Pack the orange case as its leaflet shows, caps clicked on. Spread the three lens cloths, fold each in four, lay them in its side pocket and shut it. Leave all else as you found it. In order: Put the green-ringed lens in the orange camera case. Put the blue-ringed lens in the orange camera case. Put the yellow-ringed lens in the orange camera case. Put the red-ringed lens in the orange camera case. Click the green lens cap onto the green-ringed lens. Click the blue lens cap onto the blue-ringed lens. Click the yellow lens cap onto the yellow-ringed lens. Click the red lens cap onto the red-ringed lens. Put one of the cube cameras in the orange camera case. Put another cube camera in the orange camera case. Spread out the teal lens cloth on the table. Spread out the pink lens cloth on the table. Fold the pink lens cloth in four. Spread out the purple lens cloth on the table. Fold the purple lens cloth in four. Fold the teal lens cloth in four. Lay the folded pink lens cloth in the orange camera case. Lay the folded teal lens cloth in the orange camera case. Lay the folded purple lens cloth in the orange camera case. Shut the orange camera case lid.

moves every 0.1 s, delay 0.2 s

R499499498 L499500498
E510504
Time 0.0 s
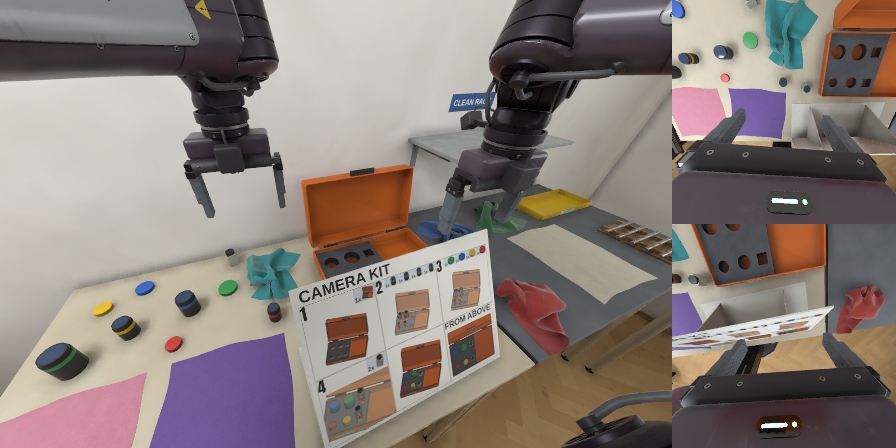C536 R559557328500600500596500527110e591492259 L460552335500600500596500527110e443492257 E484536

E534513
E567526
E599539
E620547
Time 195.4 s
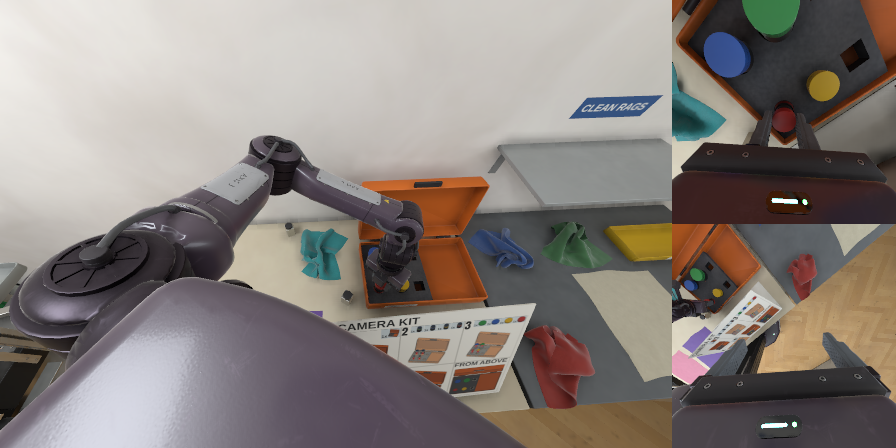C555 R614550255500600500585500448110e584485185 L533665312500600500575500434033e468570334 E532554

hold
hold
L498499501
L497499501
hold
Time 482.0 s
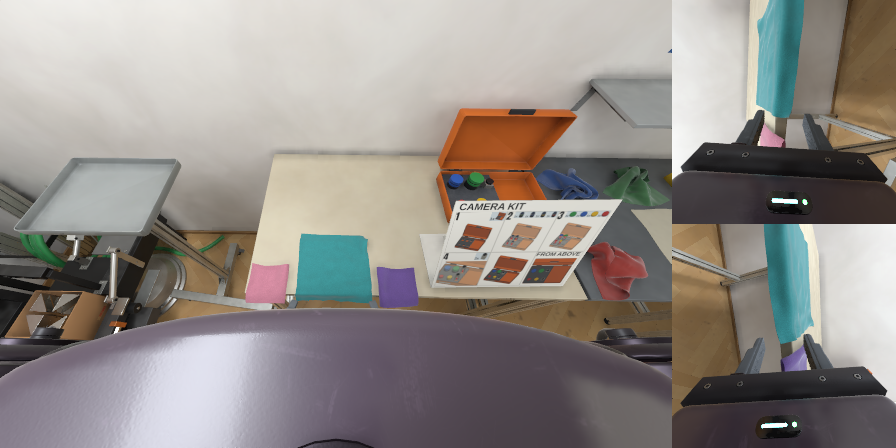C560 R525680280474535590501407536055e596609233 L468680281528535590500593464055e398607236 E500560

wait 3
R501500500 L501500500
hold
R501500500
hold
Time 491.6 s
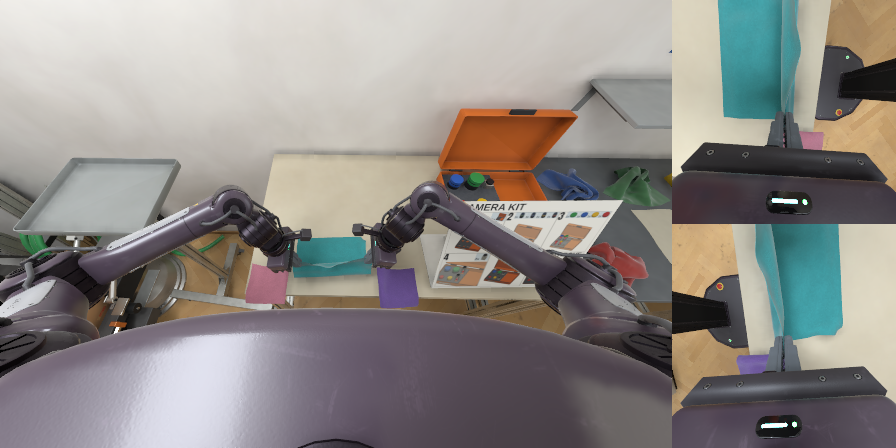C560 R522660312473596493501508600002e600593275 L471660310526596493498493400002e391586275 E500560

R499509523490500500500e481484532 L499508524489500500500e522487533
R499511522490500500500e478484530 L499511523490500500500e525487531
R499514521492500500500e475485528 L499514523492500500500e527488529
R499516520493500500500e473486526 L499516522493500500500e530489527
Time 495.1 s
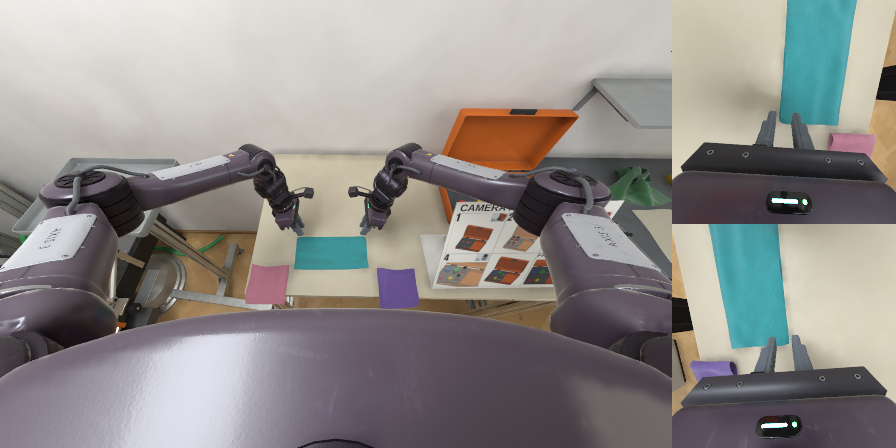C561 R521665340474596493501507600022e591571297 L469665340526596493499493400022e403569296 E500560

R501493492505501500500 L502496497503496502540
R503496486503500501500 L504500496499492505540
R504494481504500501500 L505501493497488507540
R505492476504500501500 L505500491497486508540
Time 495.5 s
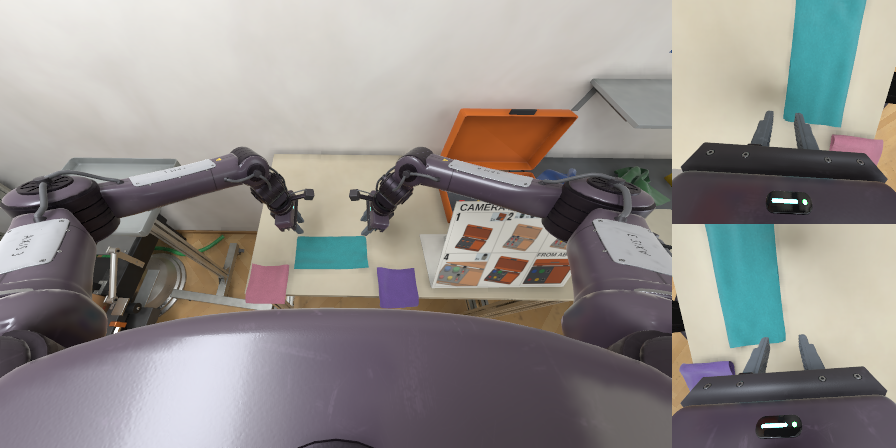C561 R522660337473596505501495600055e598570293 L470662339522597503506501400044e400568294 E500560

R505492474504500502500 L505499490498485509540
R505493475505500502500 L505499490498485509540
R505494476506499501500 L505499491497486509500
R505496476506499501500 L506500491497485508500e521500511
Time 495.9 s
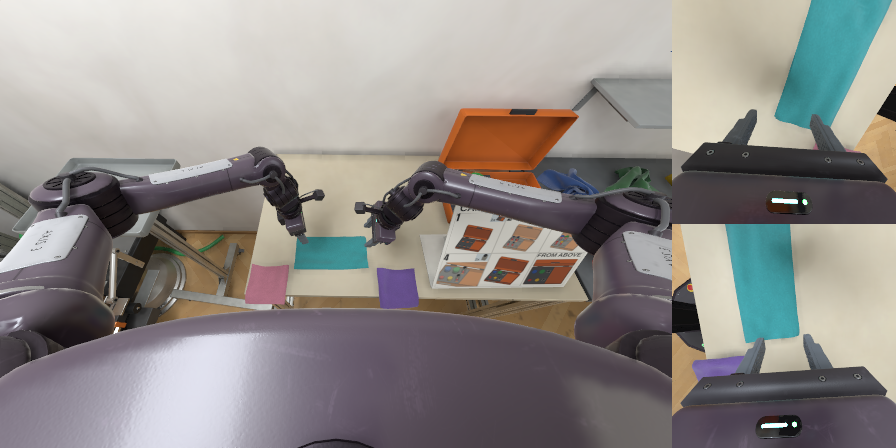C561 R524657327471595512502488599055e607569286 L472662336509600503529500404091e406570298 E500560

R505497477507499502500 L507501490498484506500e518497510
R505498476509499502500 L509502489499484503500e513496508
R505498475509499502500 L510502488500483501500e509496506
R504499475509499502500 L511502487500483500500e508496505
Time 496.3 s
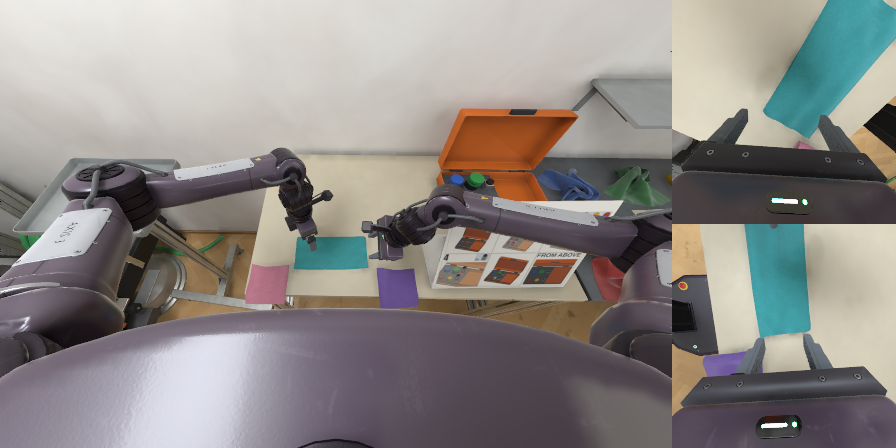C561 R526656317469592522501477597055e615568275 L476663332500600500551500414102e413569302 E500560

R504500475509499502500 L511502487500483499500e508500503
R504500476509499502500 L511503487500483500500
R504499476509499502500 L510503487500483500500
R504499475510499502500 L510503488500483500500e507504501
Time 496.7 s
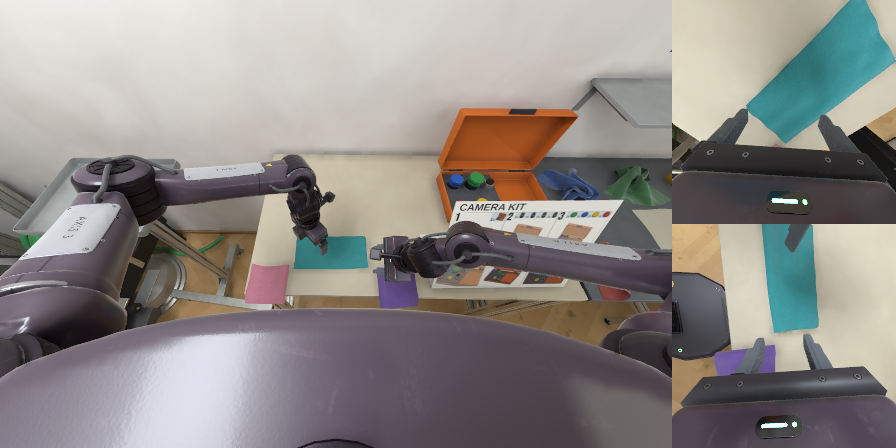C561 R528656306466588534500464593055e622566263 L481664327500600500572500430102e416570303 E500560

R504499476510499502500 L511503487500483500500e509499504
R505499476509500502500 L511502488500483500500e509501503
R505499476509500502500 L510503488500483499500e507507500
R504499477510499502500 L511503487500483499500
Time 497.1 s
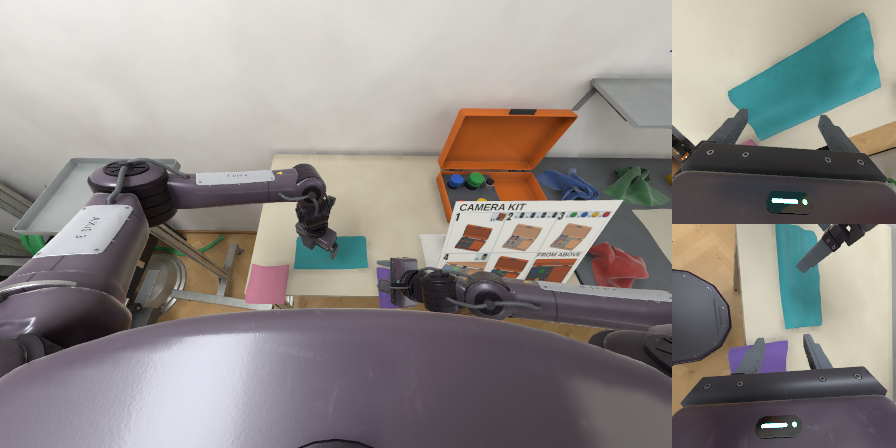C560 R531655296463581545500452588055e626564252 L486665322499600500587501451102e419571304 E500560

R503499479510499502500 L511503488500483500500
R503499485507500501500 L510504488500483500500
R502499491504500501500 L510506488500483500500
R500499496 L509512490500483500500
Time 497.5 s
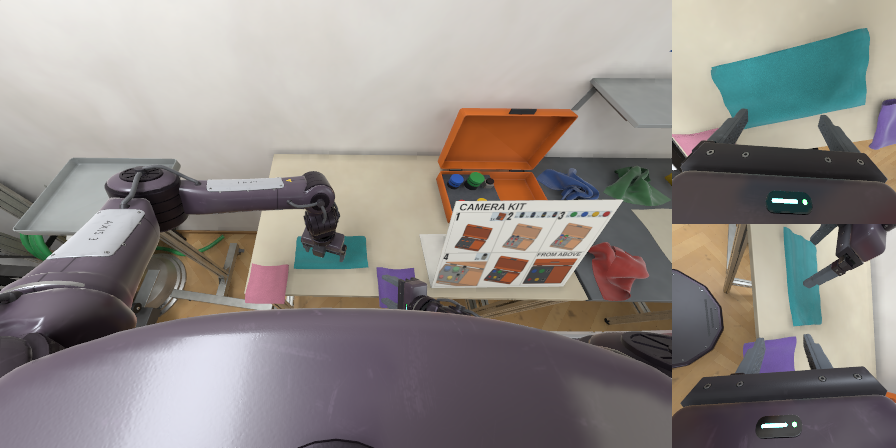C560 R533655287461574554501441581055e626566247 L491667317500600500597500476102e422575304 E500560

R500499499501500500500 L508518493500484500500
L505516495500489500500
L502510497500493499500
L500504498
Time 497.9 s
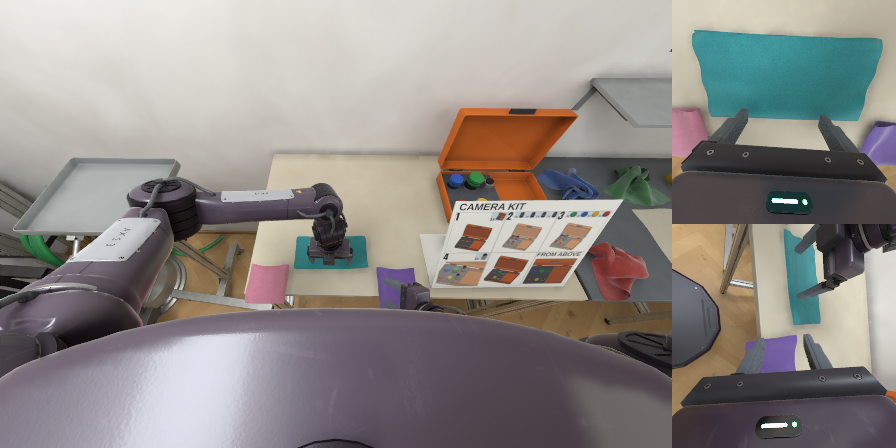C560 R533655286460573556501440580055e626566246 L494674313499600500600501499102e426580302 E500560

L499501499
hold
hold
R499500499
hold
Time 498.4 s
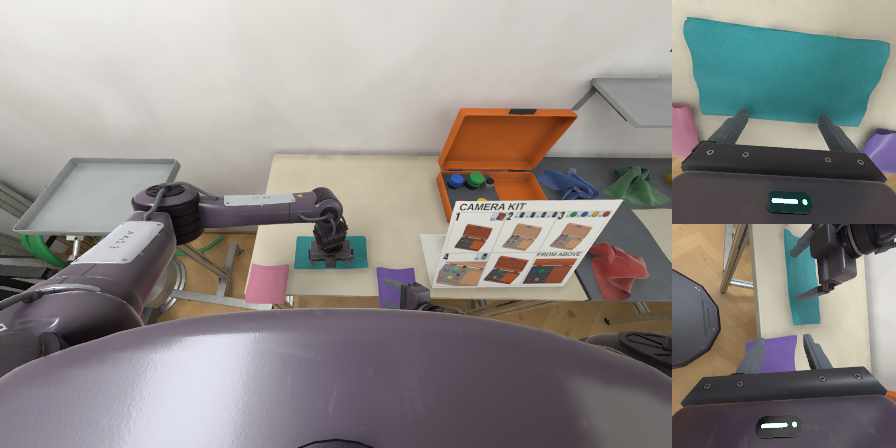C560 R533655286460573556501440580055e626566246 L495675313500600500600500502102e426581302 E500560

hold
L498499500
hold
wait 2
L500501499
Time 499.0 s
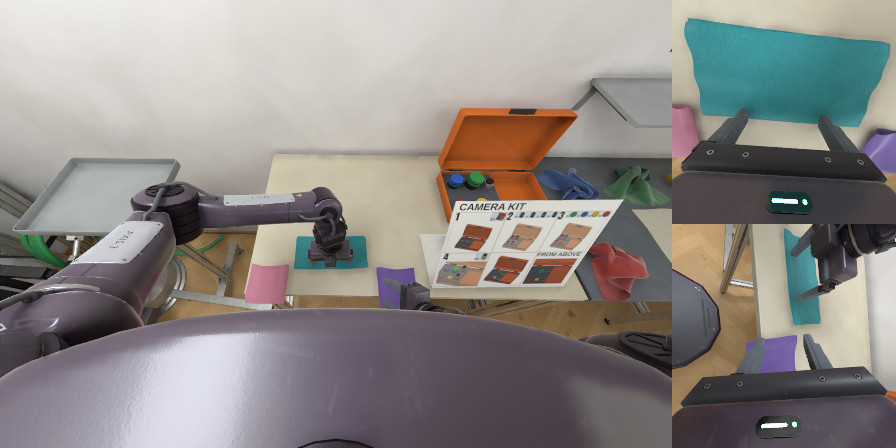C560 R533655286460573556501440580055e626566246 L495675313500600500600500502102e426581302 E500560

L500504499
L499506499
L499507499
L499506499
L499504499
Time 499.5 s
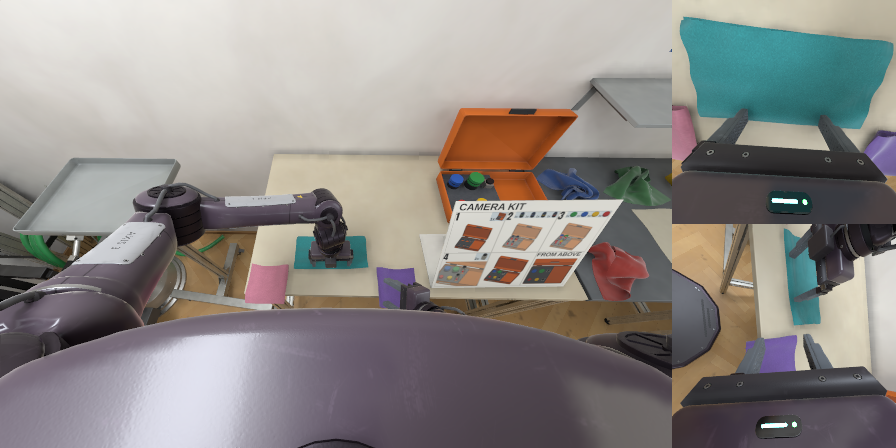C560 R533655286460573556501440580055e626566246 L495677313500600500600500502102e426582301 E500560

L499503499
L499503499
L499504499
hold
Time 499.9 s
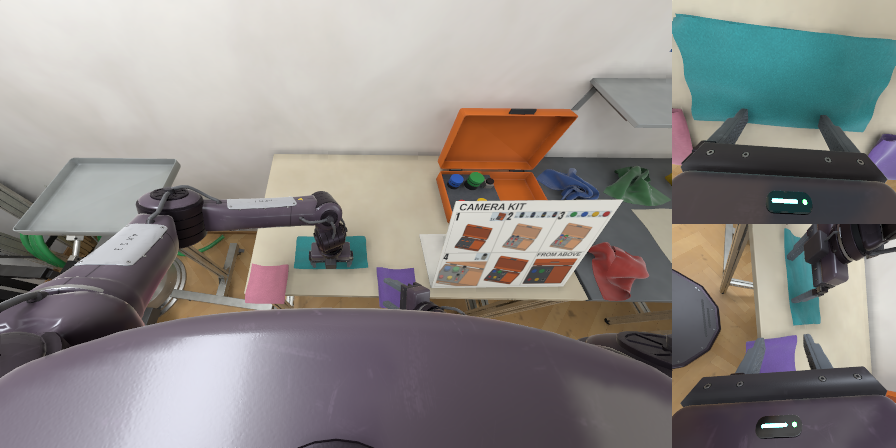C560 R533655286460573556501440580055e626566247 L495679314500600500600500502102e427583301 E500560

L498503499500500500500
L498502499500501500500
L497502499500503500500
L496503499500506500500
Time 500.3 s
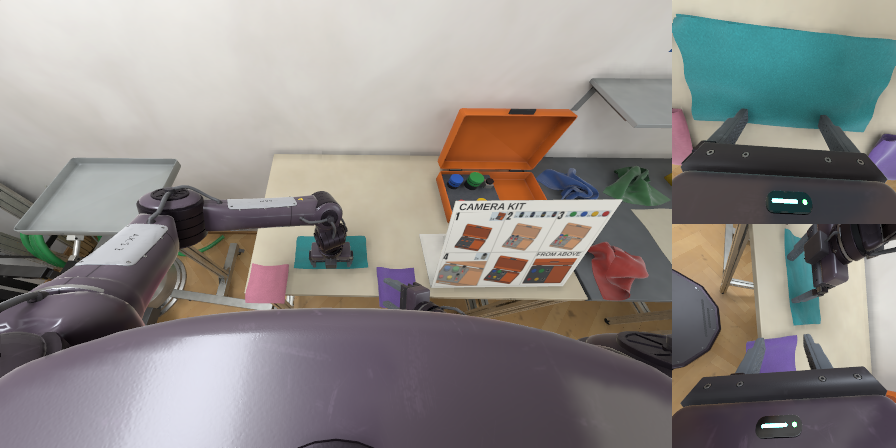C560 R533655286460573556501440580055e626566247 L495679314500600500600500501102e427583301 E500560

L495503499500509500500
L493503499500511500500
L492502499500513500500
L492503499500514500500
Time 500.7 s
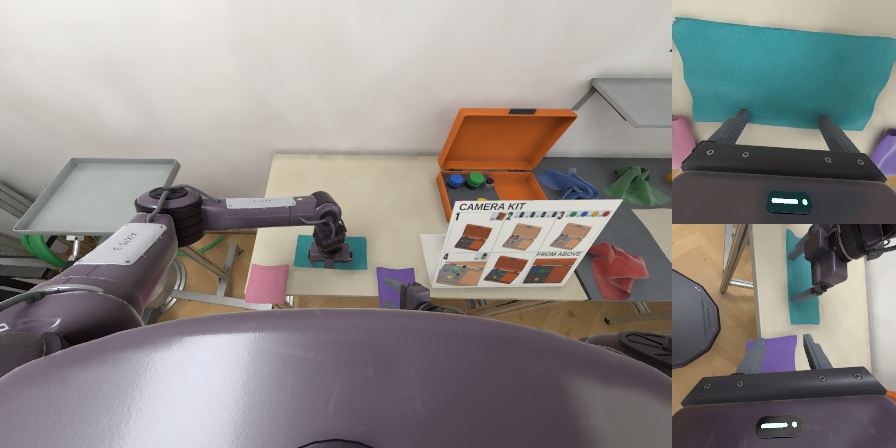C560 R533655286460573556501440580055e626566247 L494679314500600500600500491102e426582302 E500560

L492503499500515500500
L492503499500515500500
L492503499499515500500
L492503499499516501500
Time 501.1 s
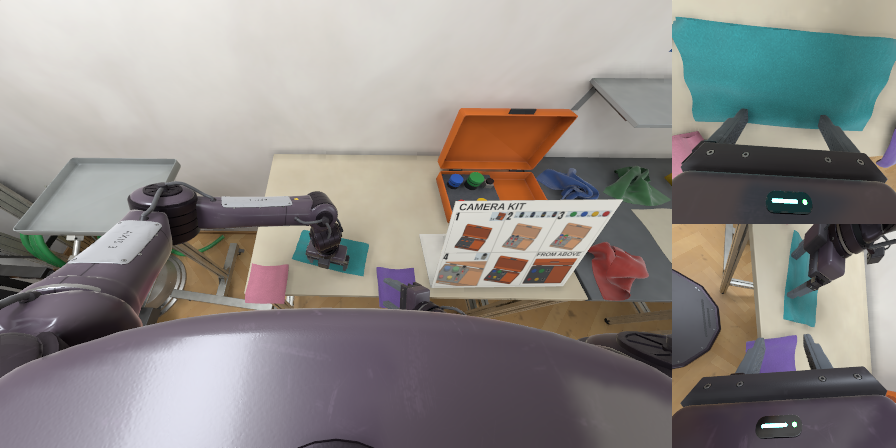C560 R533655286460573556501440580055e626566247 L491679314500600501595500470102e424580302 E500560

L493503499500516500500
L493503499500515500500
L493503499500515501500
L493503499500516500500
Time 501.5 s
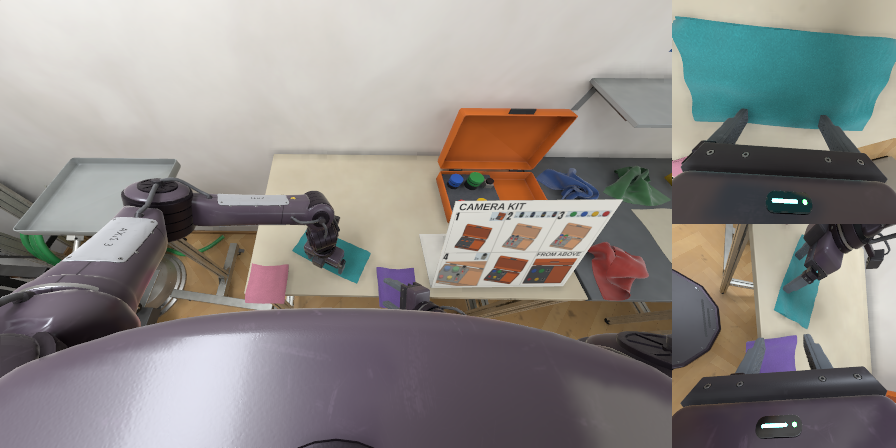C560 R533655286460573556501440580055e626566247 L489679314500600500586500449102e423578303 E500560

L493503499500516500500
L494503499500515501500
L495503499500515501500
L495503499500515501500
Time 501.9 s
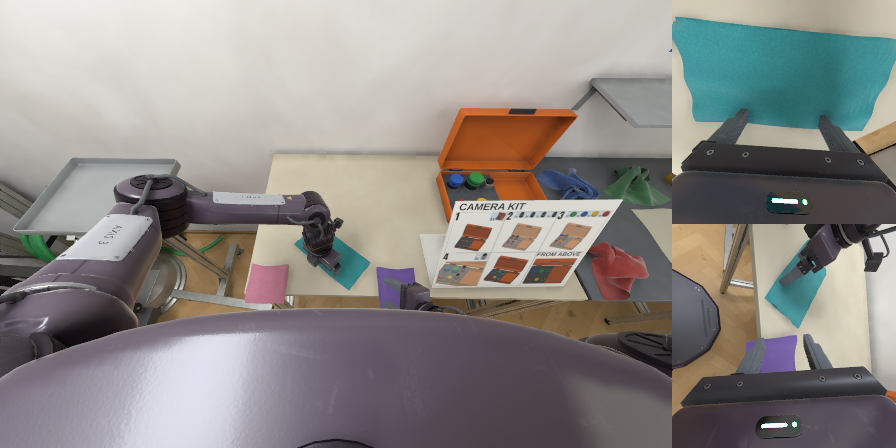C560 R533655286460573556501440580055e626566247 L487679315500600500572500431102e422576303 E500560

L494504499500515501500
L495503498500516501500
L495503498500516501500
L496503499500515500500
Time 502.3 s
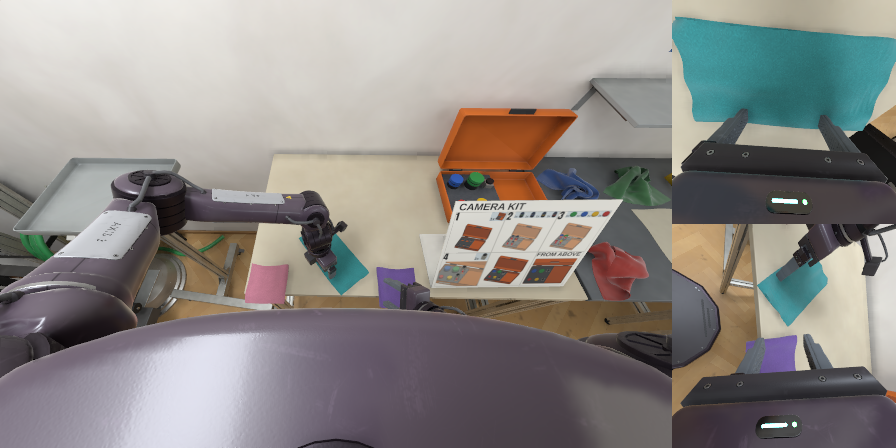C560 R533655286460573556501440580055e626566247 L486679315500600500555500417102e422574304 E500560

L497503499500515500500
L497504498500516501500
L498503497500516501500
L498503497500515500500
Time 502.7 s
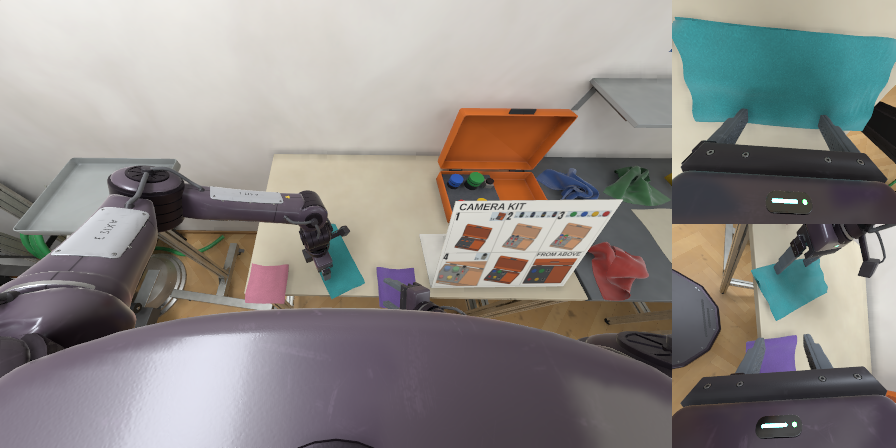C560 R533655286460573556501440580055e626566247 L486679315500600500535500406102e422573305 E500560

L498503497500515500500
L498503497500514501500
L499503497500512501500
L499504498500510500500
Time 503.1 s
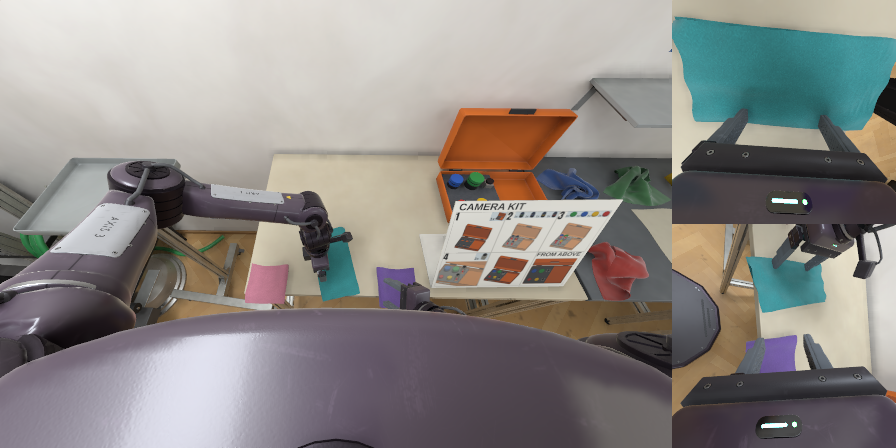C560 R533655286460573556501440580055e626566247 L486679314500600500513500401102e423571306 E500560

L499503498500508500500
L498503498500505500500
L498504498500503500500
hold
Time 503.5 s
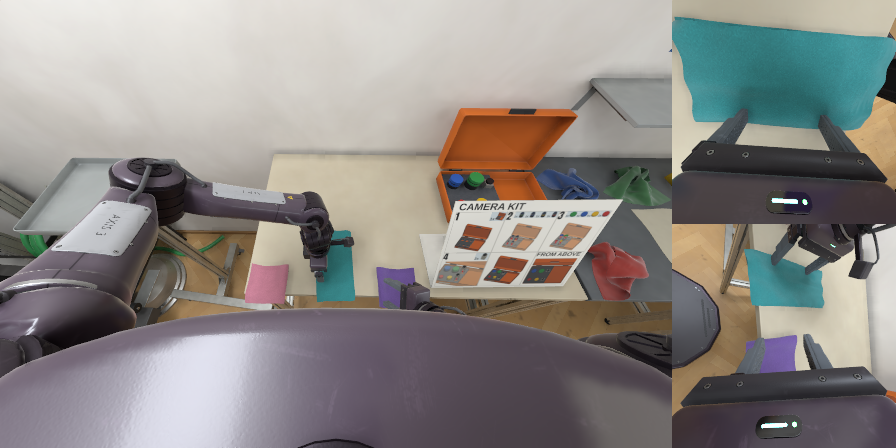C560 R533655286460573556501440580055e626566247 L486679314500600500500500400102e423571306 E500560

hold
R498500499501500500500 L498504496
R497501499 L498504494
R496502498502500500500 L498504493
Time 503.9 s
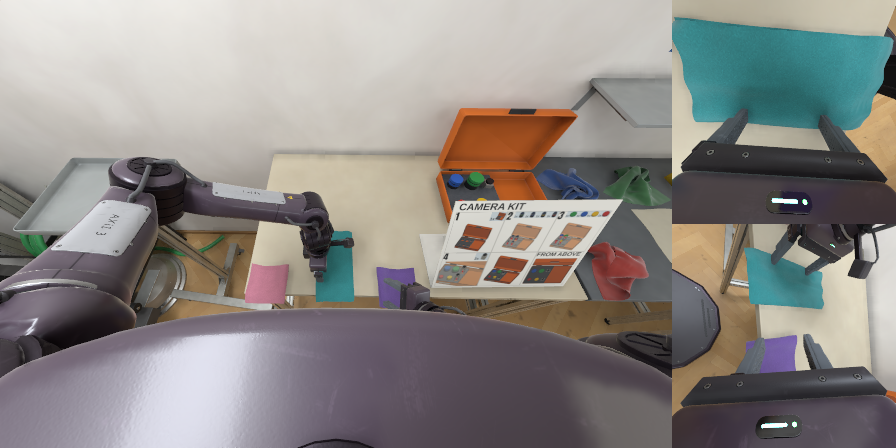C560 R533655286460573556501439579055e626566247 L486679314500600500499500400102e423571306 E500560

R494503496503500500500 L498503493
R492504495504500500500 L498502494
R491505496505500499500 L498500496
R490506496506500499500 L498497498
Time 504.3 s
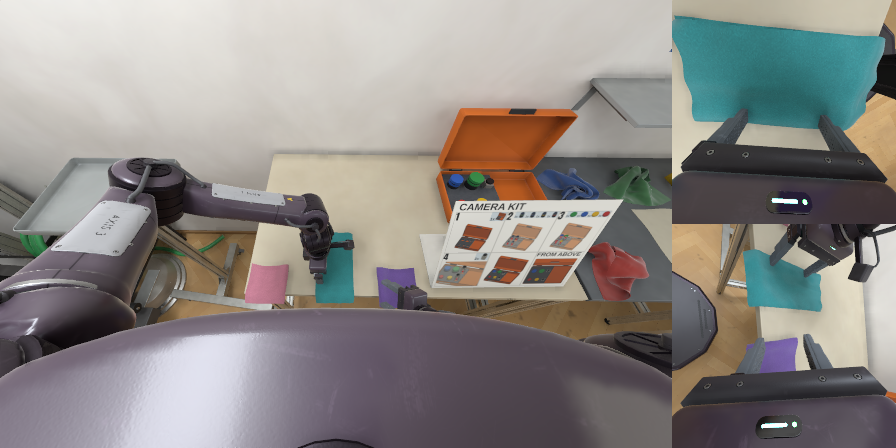C560 R531657285460570559501436577055e624571248 L486679312500600500498500400102e423571306 E500560

R490506495505500500500 L498493499
R491506495505500500500 L499487498501500500500
R491506496505500500500 L500484496503501499460
R490506495505500500500 L499488491508502496460
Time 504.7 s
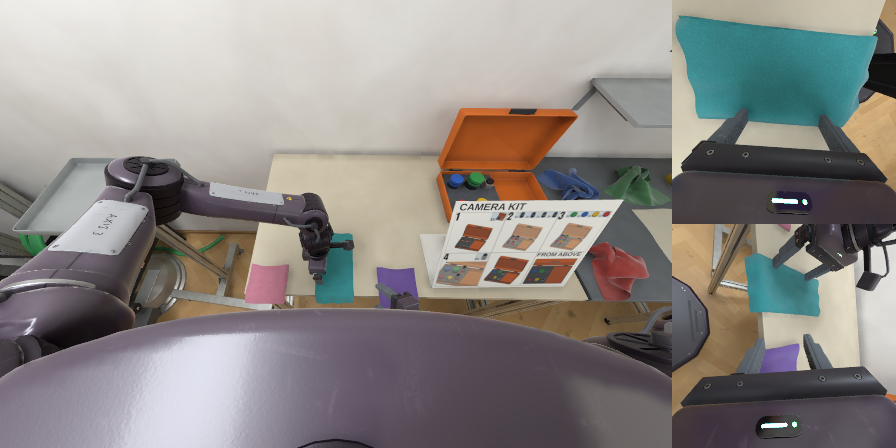C560 R527660283460566564500430572055e620581249 L486676312500600500498500400102e422569306 E500560

R490505495506500500500 L499494487511502493460
R490505495506500500500 L499497485513503492500
R490506495505500500500 L500496485513503491500e479499490
R491506496505500500500 L500496484513503491466e479498490
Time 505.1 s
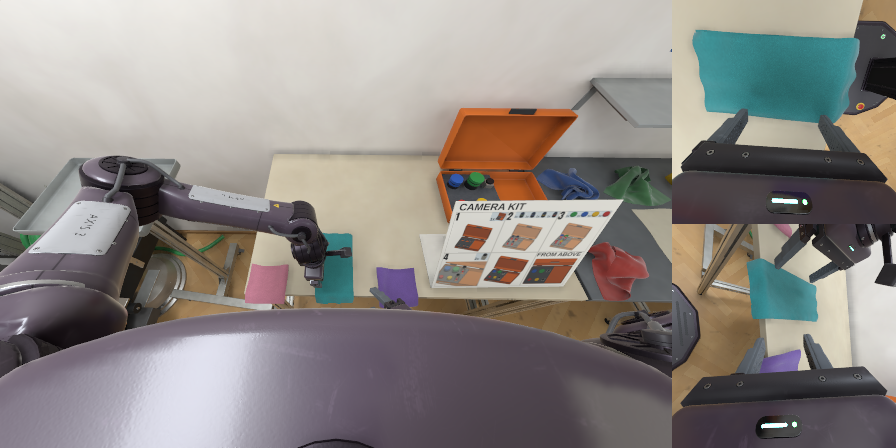C560 R523662282460560569501424565055e615589249 L486672307509598516495516401089e414568303 E500560

R492506496505500499500 L501496485513503492500
R491506496505500500500 L501496484513503492500e479503487
R491505496505500500500 L501496484513503492500e481502488
R492505495505500500500e489512492 L500496486512502492500e493498496
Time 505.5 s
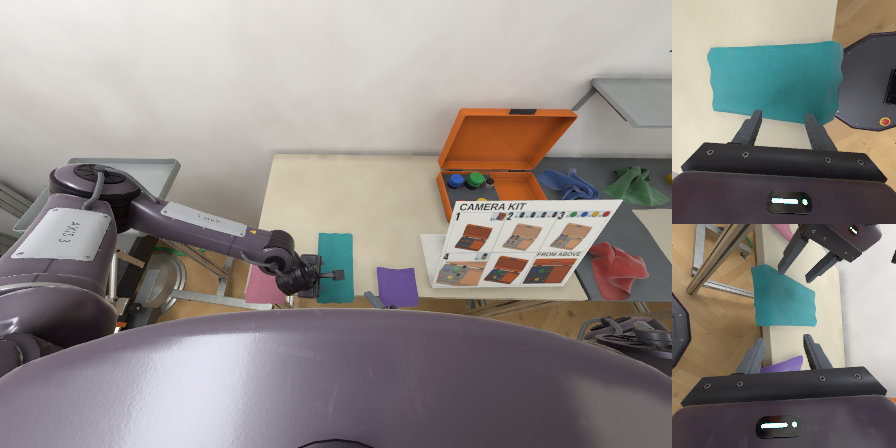C560 R519665280460554574500420559055e610596248 L486671301522591534494536407055e404569298 E500560

R493505496504501500500e491510490 L500496488511502493500e503499502
R494505496503500500500e492509492 L502496489510503493500e501512496
R494504497504500500500e492509493 L502495488510503493500e489530479
R493504496504500500500e491509492 L500495489511502493500e486537470
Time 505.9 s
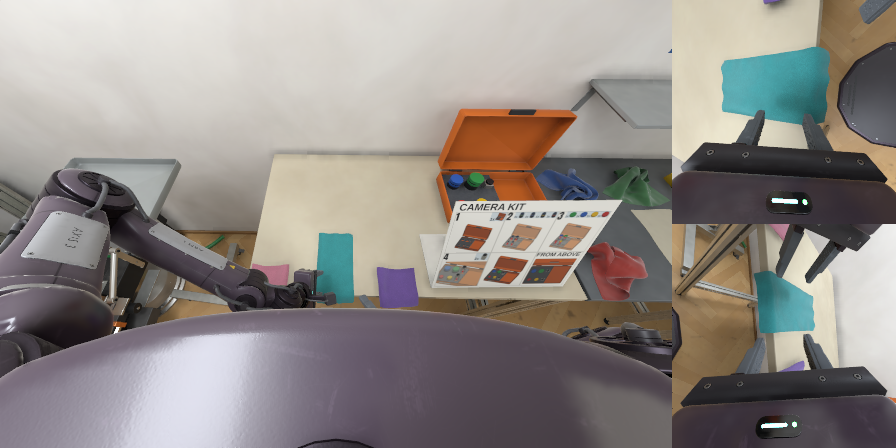C560 R516668279460550577500416554055e606601244 L487669295533582547495551414055e403571297 E500560

R492505495504500500500e491508491 L497497488513501494500e495539471
R492506496505500500500e490509490 L498499486515501495500e504540473
R494507498505500499500e490509491 L498502484516501497500e508541471
R496508499505500500500e491507491 L498504484517500498500e509539466
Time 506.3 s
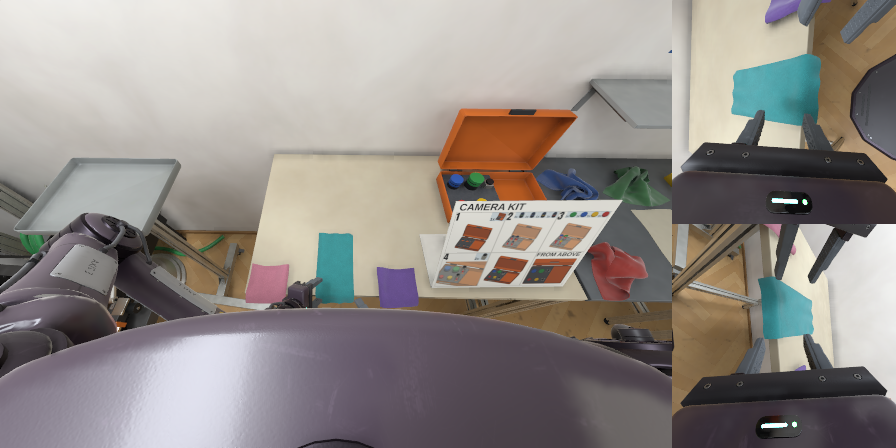C560 R513670278460544580501412548055e602605240 L486668289540570559498566425055e401587284 E500560

R497509500505500500500e491506491 L498505483517500499500e505536458
R498510501504500500500e492506492 L497505482517500499500e497530448
R498510502504500500500e492505493 L496508484517500500500e496524445
R499511503504500500500e492505493 L496511487516500500500e500518450
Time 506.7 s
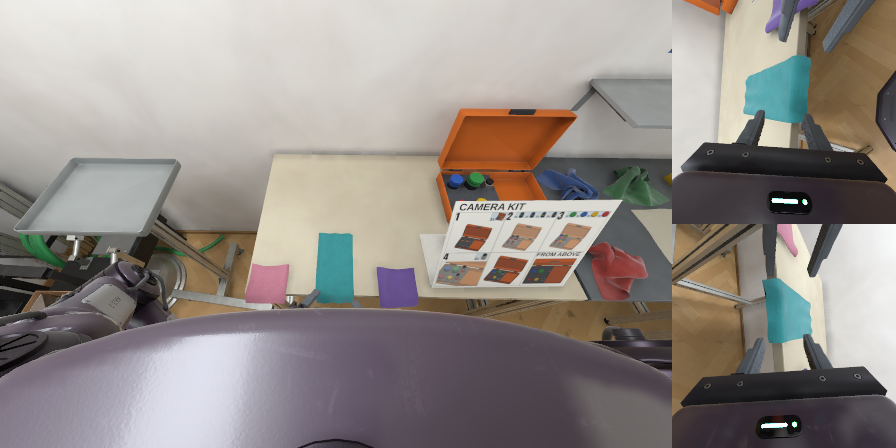C560 R511674278460538583500409542055e598608236 L485671282542552574499582443055e402603266 E500560

R500510503503500500500e493504493 L498515493513500500500e505514462
R501509502502500500500e495503493 L499519501509500500500e509511474
R500506501502500500500e496502493 L500517504506500500500e508508484
R500503501e497501494 L500512503503500500500e506505490
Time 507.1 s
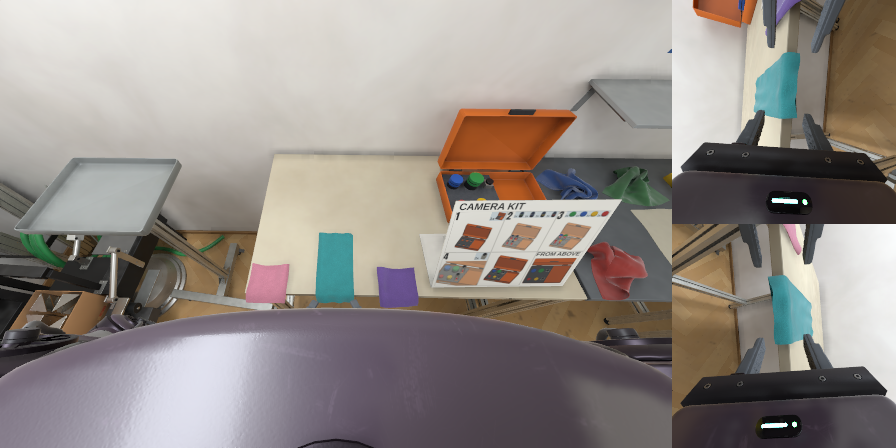C560 R511679280460534585500407537055e595610234 L484677279542536583498592461055e404610249 E500560

R500502500e499500496 L500506501501500500500e503502494
hold
L500500500
hold
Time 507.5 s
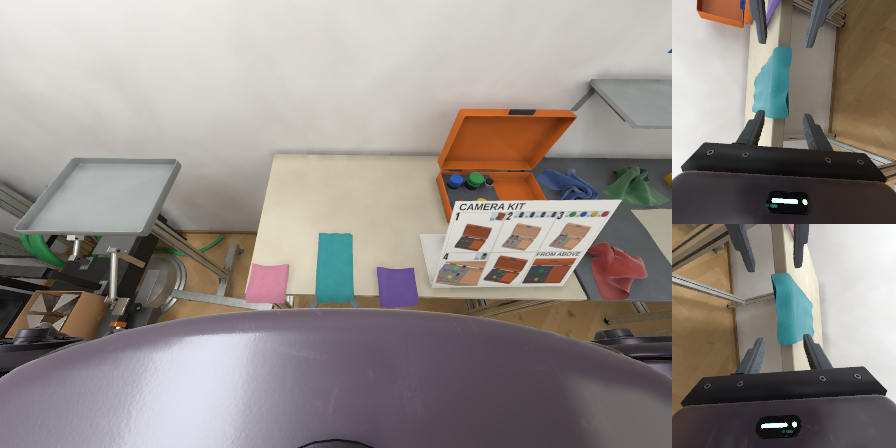C560 R511680280460533586500407536055e594610232 L484681280542534584498593464055e405611246 E500560

hold
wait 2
R501500501 L501500499
hold
R500500500
